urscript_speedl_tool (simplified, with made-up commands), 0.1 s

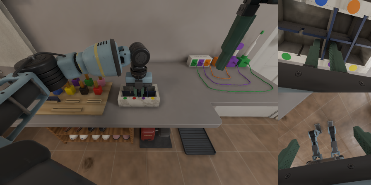R 195 77 142, 0 100 0, 93 0 -36, 110. L -1 361 382, 0 100 1, 100 0 -1, 20. Base. Camera 406, 0 67 74, 100 0 0

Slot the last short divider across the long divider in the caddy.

right: speedl(in_tool([0.000, 0.000, 0.000, 0.00, 0.00, 0.00]), a=5)
right: rq_move(0)
left: speedl(in_tool([0.000, 0.000, -0.069, 0.00, 0.00, 0.00]), a=5)
left: rq_move(209)
set_base([0.000, 0.000, 0.00])
